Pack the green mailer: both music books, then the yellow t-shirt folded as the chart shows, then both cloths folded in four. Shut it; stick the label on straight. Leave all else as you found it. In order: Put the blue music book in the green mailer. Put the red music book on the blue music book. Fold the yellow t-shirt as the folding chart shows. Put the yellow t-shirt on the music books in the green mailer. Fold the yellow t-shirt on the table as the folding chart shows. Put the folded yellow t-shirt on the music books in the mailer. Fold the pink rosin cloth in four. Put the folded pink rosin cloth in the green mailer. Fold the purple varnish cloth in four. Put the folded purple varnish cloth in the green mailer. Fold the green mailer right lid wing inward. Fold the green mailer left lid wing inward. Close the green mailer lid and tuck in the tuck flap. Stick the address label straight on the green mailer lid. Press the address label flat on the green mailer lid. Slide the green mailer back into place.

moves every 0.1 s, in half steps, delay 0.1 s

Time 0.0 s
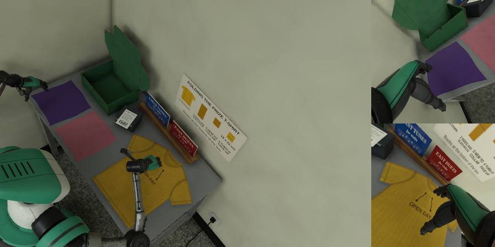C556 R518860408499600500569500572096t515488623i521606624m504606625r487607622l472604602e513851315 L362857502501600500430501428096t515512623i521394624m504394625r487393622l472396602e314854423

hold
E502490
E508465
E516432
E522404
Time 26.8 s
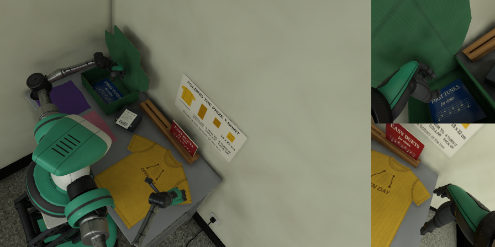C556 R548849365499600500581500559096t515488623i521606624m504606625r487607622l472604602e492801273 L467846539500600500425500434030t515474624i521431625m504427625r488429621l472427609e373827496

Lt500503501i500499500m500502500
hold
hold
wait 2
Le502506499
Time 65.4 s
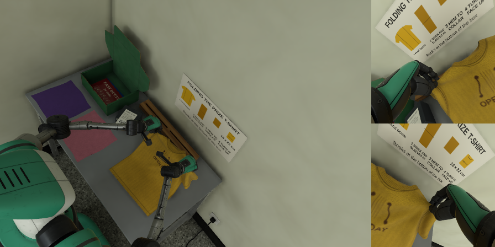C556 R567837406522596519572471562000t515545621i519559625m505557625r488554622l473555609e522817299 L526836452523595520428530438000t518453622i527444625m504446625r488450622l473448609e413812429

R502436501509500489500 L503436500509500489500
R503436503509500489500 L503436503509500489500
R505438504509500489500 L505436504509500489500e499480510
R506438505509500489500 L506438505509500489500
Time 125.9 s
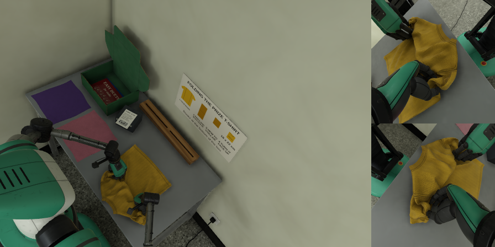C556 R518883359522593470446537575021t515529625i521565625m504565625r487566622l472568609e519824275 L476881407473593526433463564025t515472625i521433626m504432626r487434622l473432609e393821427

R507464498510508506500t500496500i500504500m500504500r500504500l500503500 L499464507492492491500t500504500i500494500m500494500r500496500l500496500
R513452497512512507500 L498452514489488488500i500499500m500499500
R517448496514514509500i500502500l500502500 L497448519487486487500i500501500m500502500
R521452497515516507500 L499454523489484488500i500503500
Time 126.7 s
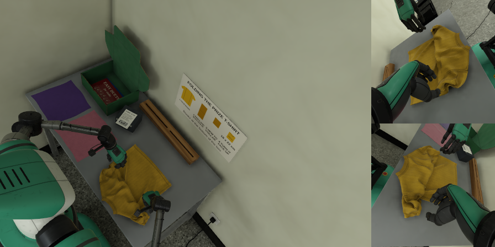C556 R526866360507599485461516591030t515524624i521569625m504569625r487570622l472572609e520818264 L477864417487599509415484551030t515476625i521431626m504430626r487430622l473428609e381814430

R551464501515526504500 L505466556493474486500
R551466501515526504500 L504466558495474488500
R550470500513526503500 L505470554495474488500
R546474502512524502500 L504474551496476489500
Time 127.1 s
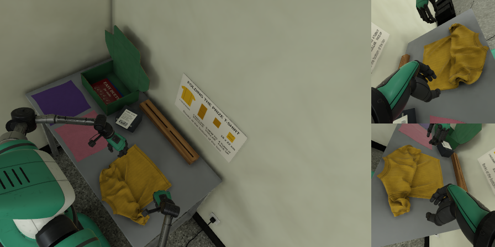C556 R537859360502600495479506598030t515524624i521569625m504569625r487570622l472572609e521815260 L478857428495600502406495535030t515476625i521431626m504430626r487430622l473428609e375810431

R537480502509518502500 L504480542496482492500
R527484502507514501500 L503484531497488495500
R517490501504508501500 L502490520498492496500
hold
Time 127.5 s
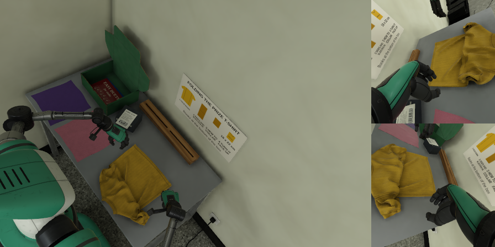C556 R543855361500600500489500599030t515524624i521569625m504569625r487570622l472572609e521815259 L479854435500600500403500525030t515476625i521431626m504430626r487430622l473428609e373809432

R503498500
hold
hold
R499506510503506500500t500502500r500499500l500499500 L506506502500494497500t500499500i500501500m500501500r500501500l500501500
R503512521506512500500t501507499i500498500m500499500r500497500l500498500 L512512507500488497500t500498500i500502500m500503500r500502500l500502500
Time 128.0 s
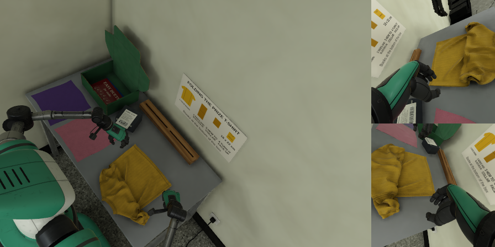C556 R543856362500600500491500600029t515525624i521569625m504569625r487570622l472571609e521815259 L479854435501600500403501523030t515475625i521431626m504431626r487430622l473428609e373809431

R506520531506518500500t500501500i500500501m501500500 L518520513500484494500t500495499i500503499m500502499
R509524539507520498500t500506499i500498500m500498500r500497500l500497500 L523524516501480493500t500497500i500503500m500503500r500503500l500502500
R507528548507524498500t499500500 L527528517499476492500t500497499m500501499l500502500
R507532550508528499500t500502500i500497500m500499500r500498500l500497500 L529530519499472492500t500493498i500504499m500502499r500503500l500503500
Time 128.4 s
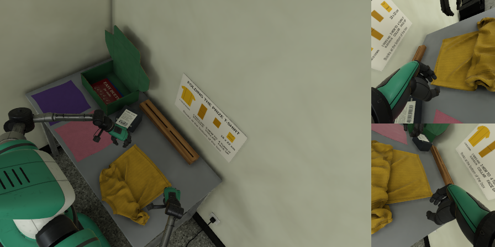C556 R545861370501600505505495600023t515530624i521568625m504567625r487566622l472568609e519819264 L484859438505600500401505509023t515472624i521434626m504434625r487434622l473431609e375812430

R509534555510530498500t501508498i500494499m500498499 L530534520501470490500t500499500i500501500m500501500
R509536555511530496500t500501500i500496500m500496500r500498500l500498500 L531536519502470488500t500495499i500503499m500502500r500502500l500503500
R508536553511528496500t500502500i500499500m500499500r500498500 L531536519502472488500t500503502i500500501m500500501
R507534550510528498500t500507498i500497499m500498500r500497500l500497500 L530534517502472491500t500500501i500501500r500502500l500503500
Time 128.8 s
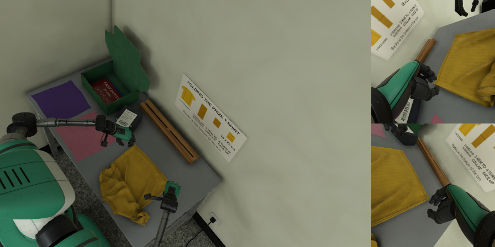C556 R547868381503599511526488596016t515533623i521563625m504564625r487564622l472566609e516826272 L491866443512599502402512488017t515468623i521437625m504435625r487436622l473434609e378818428

R507532548508526496500t500500501i500498500m500497500 L527534515502474491500t501492498i500505499m500502499
R504532542508522496500t500502500i500498500m500499500 L524532512502478491500t500498500i500502500m500504500r500502500
R502532535508520496500t500495502i500501501m500499501 L519532511502482491500t500497499i500502500m500501500
R501532530507518495500t501500500i500501500m500500501 L518530507502482494500t499503502i500499501m500500501
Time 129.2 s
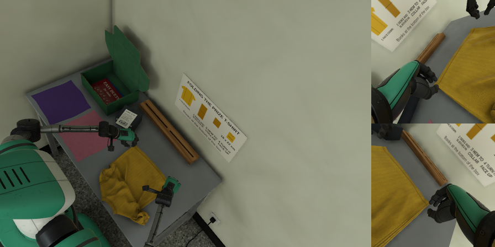C556 R548875390507599516541483590013t515535624i521561625m504563625r487562622l472564609e511832280 L496873446518598504406518472012t516465624i521439625m504438625r487438622l473436609e381824424

R500532528507516495500t500505499i500498500m500498500 L516532506502482494500t500501500
R501532527507516495500t499500500i500499500m500499500r500499500 L516532503502484494500t500496499i500502499m500502499r500501500l500501500
R499530526505514497500t500503499i500498499m500498499 L515532504504486495500t500499500i500501500m500501500
R499528523504512495500t500496501i500500501m500499500 L513528503504488495500t500502501m500502500
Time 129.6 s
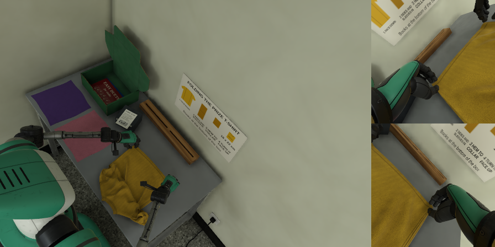C556 R548881396511598519550478584010t515536624i521560625m504562625r487561622l472564609e506837286 L500879447520598508410522462010t515464623i521441625m504438625r487439622l473437609e385830419

R500522518503510497500t500497501i500500501 L509522502504490495500
R501516511503508497500 L506514502503494497500t500502500
R500506506 L503508500
L502502501500498500500
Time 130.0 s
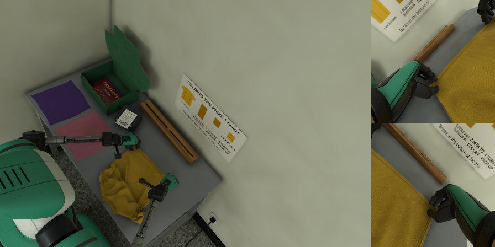C556 R548884399514597520554476580012t515534624i521560626m504561625r487561622l472564609e503839289 L501883448522597510413524458012t515467624i521440626m504439625r487439622l473437609e386832416

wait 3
Rt500498500
hold
hold
Rt501498501
Lt499501501
L501502498
hold
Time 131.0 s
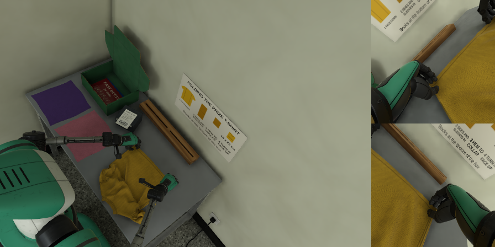C556 R548884399514597520554476580012t515534624i521560626m504561625r487561622l472564609e503839289 L501883448522597511413524457013t515467625i521440626m504439625r487439622l473437609e386833416

L500502500
Rt501497501 Lt500501500
hold
R498502499
hold
Lt501501500
R500502500
hold
Rt501497500 Lt500502500
hold
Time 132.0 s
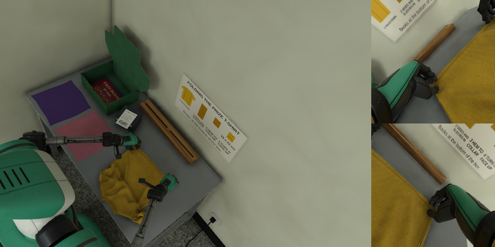C556 R548884399514597520554476580012t515533624i521560626m504561625r487561622l472564609e503839289 L501883448522597510413524457012t515467624i521440626m504439625r487439622l473437609e386833416

R502502501t501496500 L504500501
R506502502 L507500504
R510500503t500497501 L512500505
R515500504 L515500507
R519500505 L519500508
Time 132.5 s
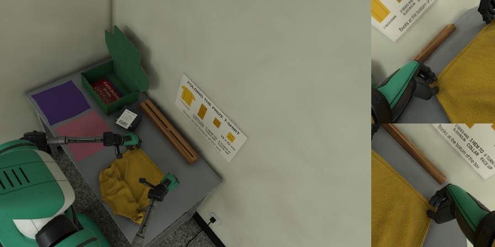C556 R549884399514597520554476580015t516531624i521560626m504561625r487561622l472564609e503838290 L503883448522597510413524457014t515468624i521440626m504439625r487439622l473437609e389833416

R522500505t499500500 L521498510
R523500506 L524498509t501500500
R525498508t499501500 L524498512
R525498508t499501500 L525496511
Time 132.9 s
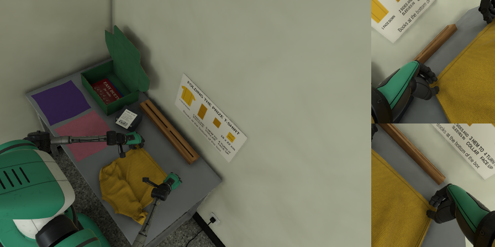C556 R554884401514597520554476580015t516531625i521560626m504561625r487561622l472564609e505836293 L507883450522597510413524457014t515468624i521440626m504439625r487439622l473437609e394832416

R526498509 L527496512t500499500
R528498508t499501500 L528498513
R528496508t499502500 L528500513
R529496509 L529498512
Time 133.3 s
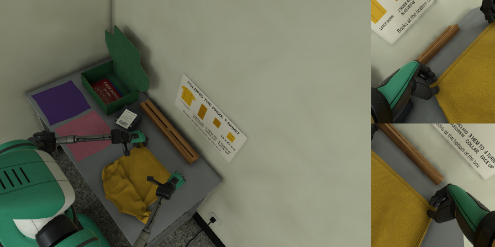C556 R559884402514597520554476580014t515532625i521560626m504561625r487561622l472564609e508834296 L513883453522597510413524457013t516467624i521440626m504439625r487439622l473437609e400831417

R528498510t500501500 L529498512
R528500510 L528500513
R529502509 L528502513
R528502508 L528500513
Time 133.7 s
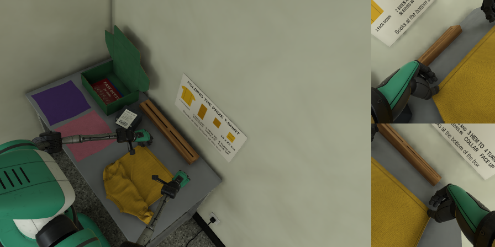C556 R565884405514597520554476580012t515533625i521560626m504561625r487561622l472564609e510831300 L519883456522597510413524457013t516467624i521440626m504439625r487439622l473437609e408830416

R526500509 L529500512
R525500508 L527500512
R523502506t500500499 L524498512
R520500507 L521498510
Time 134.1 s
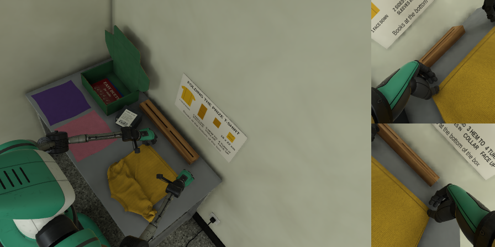C556 R571884407514597520554476580012t515533625i521560626m504561625r487561622l472564609e511828305 L525883459522597510413524457013t516467624i521440626m504439625r487439622l473437609e415827416

R518498507 L519498508
R518498507t500499500 L518496507
R515500504 L513498506
R512500502 L512498505
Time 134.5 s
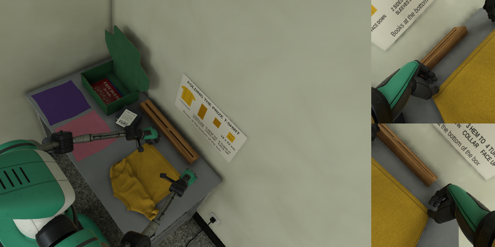C556 R574884408514597520554476580013t515533624i521560626m504561625r487561622l472564609e512825309 L529882460522597510413524457013t516467624i521440626m504439625r487439622l473437609e420825415

R509500502 L509502502
L505500504
L502500501
hold
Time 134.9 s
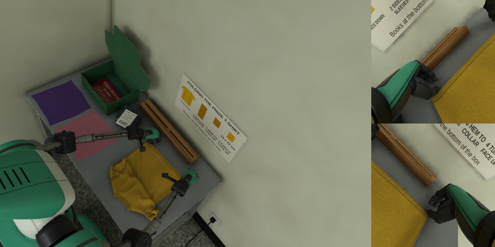C556 R576884408514597520554476580013t515533624i521560626m504561625r487561622l472564609e512824310 L530882461522597510413524457013t516467624i521440626m504439625r487439622l473437609e422824415

hold
R492474494497496503500t500498501i500502500m500502500r500502500l500502500 L498476490499504504500t499502500i500498500m500498500r500498500l500498500
R483452489492490506500t500497501i500503500m500503500r500503500l500503500 L494456482496506507500t499503500i500497500m500497500r500497500l500497500
R474444481491486505500t500497500i500504499m500503500r500504500l500503500 L491450474495508509500t500504500i500496500m500496500r500496500l500496500
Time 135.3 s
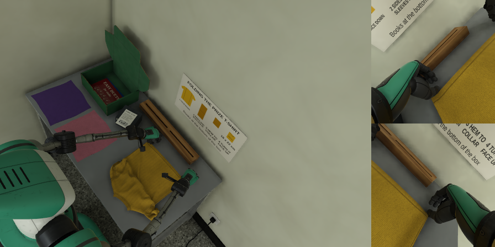C556 R575881408512597519553477582015t515532624i521561626m504562625r487562622l472565609e514824307 L530880459520597509412522459015t515468624i521439625m504438625r487438622l473436609e420824416

R467456477491484505500i500502500r500502500 L490462468497508510500t500502500m500498500
R457472474491480505500t500498500i500503500m500502500r500503500l500502500 L493474465497508510500t500502500i500497500m500498500r500497500l500497500
R446484471492478504500t500498500m500502500 L494484464496508507500t500502500i500497500m500498500
R437492466493476502500t500497500i500502500m500502500r500502500l500502500 L494490464498508506500r500498500l500498500
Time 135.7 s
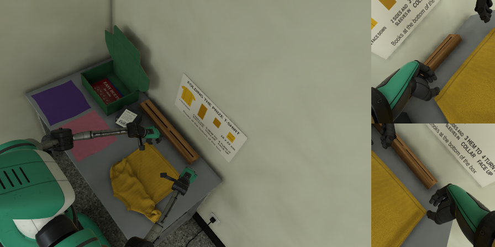C556 R566873402507599513541485590021t515529624i521565626m504565625r487566622l472568609e516825298 L528873452514599506408515464022t515471624i521435625m504435625r487434622l473432609e417824418

R427494462493474502500m500502500r500502500 L494490461498508506500t500503500i500498500m500498500r500498500l500498500
R418492460493472505500i500502500m500502500l500502500 L495490456496508507500
R411492457493470505500t500498500i500502500m500502500r500502500l500502500 L494492454496508507500t500502500i500498500m500498500r500498500l500498500
R407494456493470502500 L496494452498508506500
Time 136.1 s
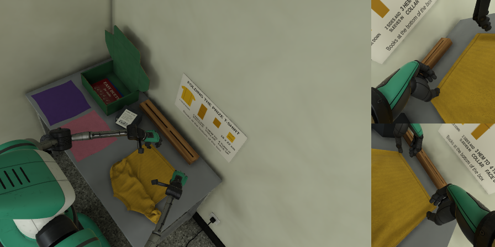C556 R550871393504599510524489597026t515527624i521567626m504568625r487568622l472570609e516828285 L527871443510599503406510469027t515474624i521432625m504433625r487432622l473430609e416824418

R401496456493470502500t500498500i500502500m500502500r500502500l500502500 L496494452498508506500t500502500i500498500m500498500r500498500l500498500
R398496456493470502500 L496494452498506506500
R397496455493468502500t500498500i500502500m500502500r500502500l500502500 L495494454499506504500t500502500i500498500m500498500r500498500l500498500
R399498455493468502500 L496494455499506504500
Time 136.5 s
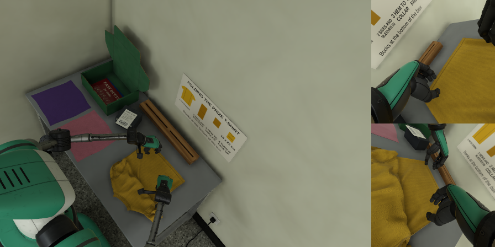C556 R532871385502600507505493600029t514525624i521569626m504569625r487570622l472571609e515828274 L526870434506600502404507473030t515475624i521431625m504431625r487430622l473428609e415826417

R401498456495470503500t501497500i500502500m500502500r500502500l500502500e501490459 L498496456499506504500t500502500i500498500m500498500r500498500l500498500
R404498459495472503500 L498496456499506504500
R407498461495474503500i500502500m500502500r500502500l500502500 L498498459499506504500t500502500i500498500m500498500r500498500l500498500
R413498464494476500500t500499500 L498496465497506503500i500499500
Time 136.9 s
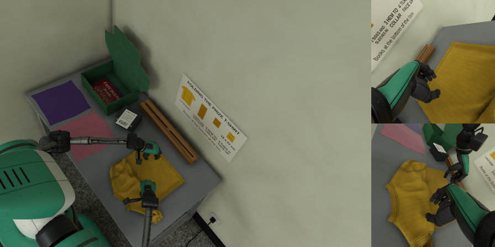C556 R512870376501600504485497599034t515522624i521571626m504571625r487572622l472573609e514826266 L525869425503600501403504477034t515477624i521429626m504429625r487428622l473426609e415827416

R422498466494478500500t500498500i500502500m500502500r500502500l500502500 L499496467497504503500t500502500i500498500m500498500r500498500l500498500
R434498470496480502500 L498496472499504504500i500499500
R444498477499482502500t500498500i500502500m500502500r500502500l500502500 L496498476t501503500i500498500m500498500l500498500
R457498482499486502500 L500498482499502502500
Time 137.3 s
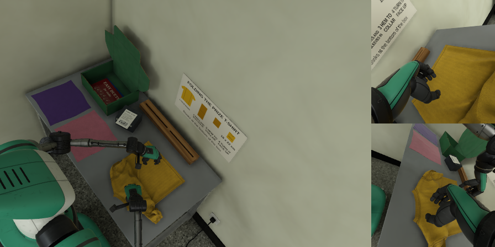C556 R497870369500600501470499595038t515521624i521573626m504573625r487574622l472575609e514826262 L525869419501600500402501480038t514479624i521427626m504427625r487426622l473424609e415828415

R469498487497492500500 L499500486499502502500
R484500492497496500500
R494500498
hold
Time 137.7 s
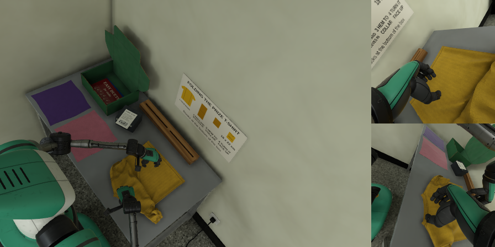C556 R491869366500600500465500594040t515520624i521574626m504575626r487575622l472576609e513826262 L524869416500600500402500481041t515481624i521426626m504425625r487426622l473423609e416828415

hold
hold
hold
B506500500
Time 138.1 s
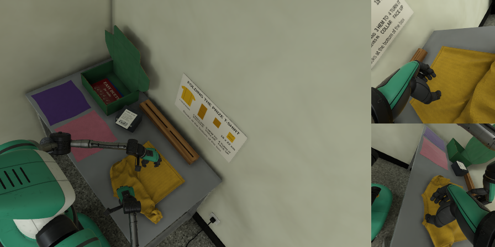C556 R492869366500600500465500594040t515520624i521574626m504575626r487575622l472576609e513826262 L524869416500600500402500481041t515481624i521426626m504425625r487426622l473423609e416828415

B515499500
B524499500
B529499501
B531499501
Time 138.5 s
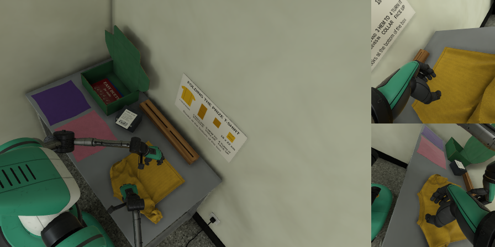C556 R498869372500600500465500594040t515520624i521574626m504575626r487575622l472576609e520826267 L531869422500600500402500481041t515481624i521426626m504425625r487426622l473423609e422828420

L500500500 B529499501
B522499500
B513499500
hold
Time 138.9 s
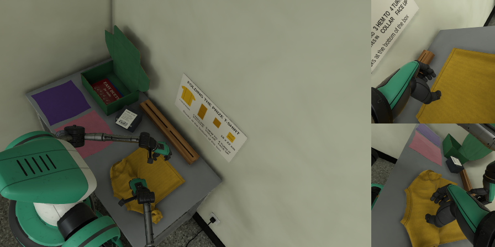C556 R506870378500600499465501594040t515520624i521574626m504575626r487575622l472576609e527826273 L539869428500600500402500481041t515481624i521426626m504425625r487426622l473423609e430828426

hold
hold
hold
hold
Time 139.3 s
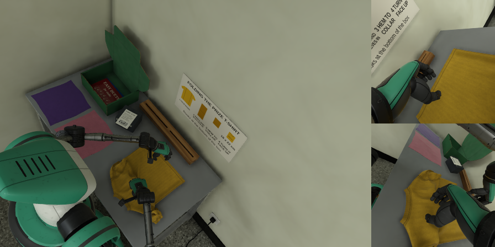C556 R506869378500600500465500594040t515520624i521574626m504575626r487575622l472576609e528826273 L538869427500600500402500481041t515481624i521426626m504425625r487426622l473423609e430828426

L502500501
hold
hold
hold
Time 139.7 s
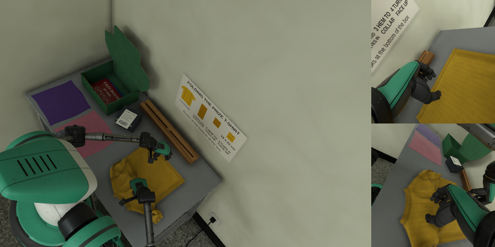C556 R506869378500600500465500594040t515520624i521574626m504575626r487575622l472576609e528826273 L538869428500600500402500481041t515481624i521426626m504425625r487426622l473423609e430828426

hold
R496508499500496500500t500498500i500501500m500501500r500501500l501501500 L500508500
R490516499500492500500i500502500m500502500r500502500l501502500 L500514500
R486524498500486500500t500498500l500502500 L500522500
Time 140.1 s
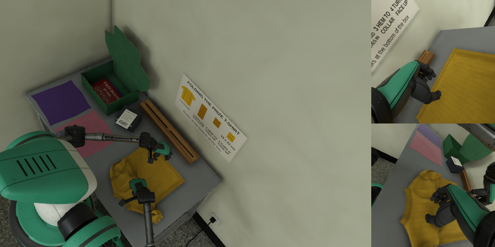C556 R505871378500600500462500593042t515519624i521575626m504575626r487576622l473577609e527826273 L539870428500600500402500481041t515481624i521426626m504425625r487426622l473423609e430828426

R483528499500484500500t500498500i500502500m500502500r500502500l500502500 L501528498
R479534498500482500500l500502500 L500534497
R479536498500480500500t500498500i500502500m500502500r500502500l500502500 L500534500
R481534497500482500500t500498500 L500532500
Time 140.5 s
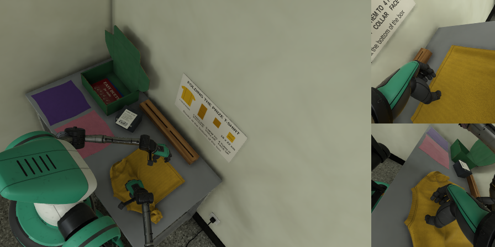C556 R501878377500600500450500587046t515517624i521577626m504578626r487578622l473580609e526828275 L539877427500600500402500481041t515481624i521426626m504425625r487426622l473423609e430830424

R481530497500484500500t500498500i500502500m500502500r500502500l500502500 L500528500
R484524497500486500500t500498500 L500522500
R488516498500490500500 L500516500
R494508500
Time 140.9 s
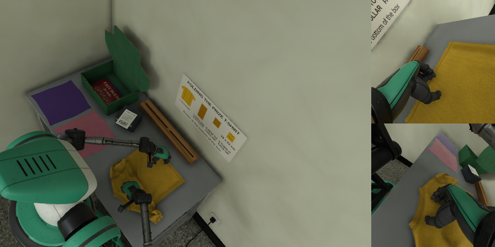C556 R498883377501600500442501582049t515515624i521579626m504579626r487580622l473582609e526829276 L539881428500600500402500481041t515481624i521426626m504425625r487426622l473423609e430831423

hold
L500500500
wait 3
R500500500
R500502500 L500502500
R500504500 L500504500
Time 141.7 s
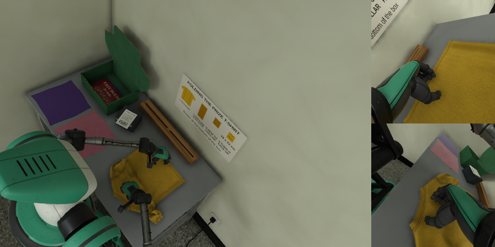C556 R497884377501600500442500581050t515514624i521579626m504579626r487580622l473582609e525829276 L539882428500600500402500481041t515481624i521426626m504425625r487426622l473423609e430831423

R500504500 L498506499
R500504500 L498504499
R500504500 L500504500
R498506499 L500504500
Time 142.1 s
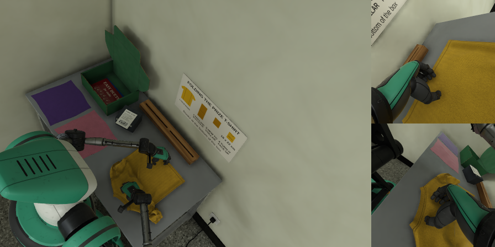C556 R497884377501600500442500581050t515514624i521579626m504579626r487580622l473582609e525830276 L539883427500600500402500481041t515481624i521426626m504425625r487426622l473423609e430831422

L500504500
R501504498 L500504500
R501504498 L500504500
L500504500
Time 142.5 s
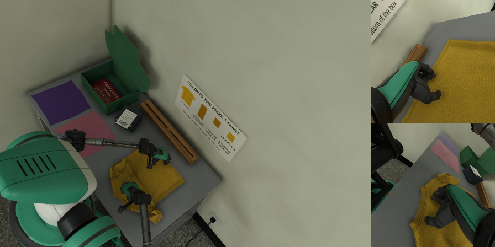C556 R497885377500600500442500581050t515514624i521579626m504579625r487580622l473582609e525830276 L539884427501600500402500481041t515481624i521426625m504426625r487426622l473423609e430831422

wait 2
R498504499m501501500 L500504500
R496504499 L502504501
R491504498 L503504503
R488504495499502502500i500501500 L505506504t499499500
R484504494499504502500t501500501 L506506505
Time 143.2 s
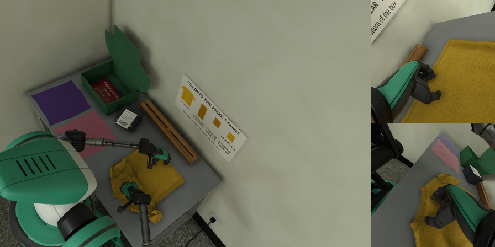C556 R496885377500600500442500582050t515514624i521579626m504580625r487580622l473582609e525830276 L539884428501600500402501481040t515481624i521427625m504426625r487426622l473423609e431831422

R481504495498504499500 L508504506
R481504495498504499500i500501499 L508504506
R481504495498506499500 L510504506i500498500
R478504495t501501500 L510506506500502500500
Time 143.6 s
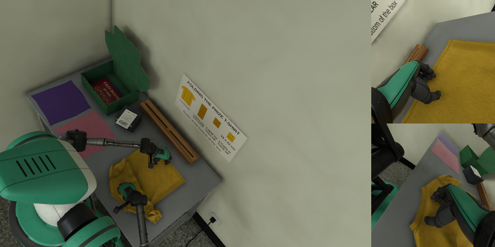C556 R493885376500600500445500583051t515514625i521579625m504580625r487580622l473582609e523831275 L541884428501600500402501481040t515481624i521427625m504426625r487426622l473423609e433830422

R475504495499504502500m499500500 L510504506
R477504493499506502500t501501499 L509504508t500499501m500498501
R477504493500506500500 L511504509
R477504493500506500500i501500501 L512506507t501499501i499498501
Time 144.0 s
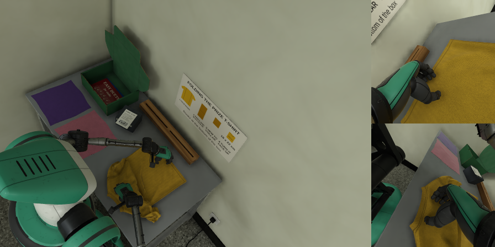C556 R488885375500600500448500585050t515514625i521580625m504579625r487580622l473582609e521832274 L543884430501600500402501482040t514481625i521426625m504426625r487426622l473423609e435829421

R477504493 L510506506t501499500
R478504495499504502500 L509506505
R481504495499504502500t501500500m501501501 L508506506502502501500m499499500
R483504496498504499500 L508504506
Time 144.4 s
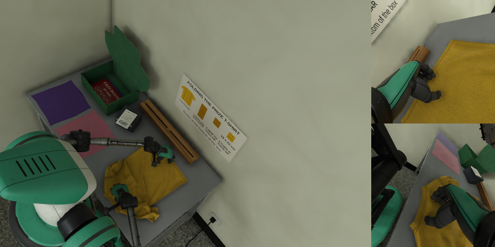C556 R484885374500600500451500587050t515515624i521579625m503579625r487580622l473582609e519833273 L545884431501600500402501482040t515481625i520426626m504425626r487426622l473423609e437828421

R485506496498504499500 L506504505t500499499
R488506495 L505506504i501498499m500499500
R491504495 L505506504t500500499
R494504498i499500500 Li501498500
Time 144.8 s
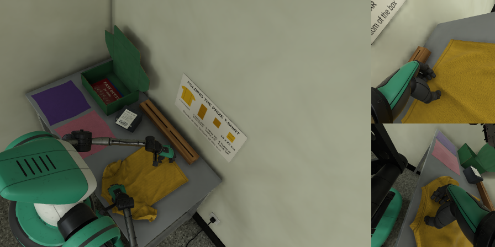C556 R481885373500600501453500588050t516514624i521580625m504579625r487580622l473582609e518834272 L547884431501600500402501483040t515480624i521426625m503426625r487426622l473423609e439828420

hold
hold
Lt500497500i500499500m501500500r501504500l500504500
Rt500500501 L499504502499500502500t500493500i500502500m500502500l500505500
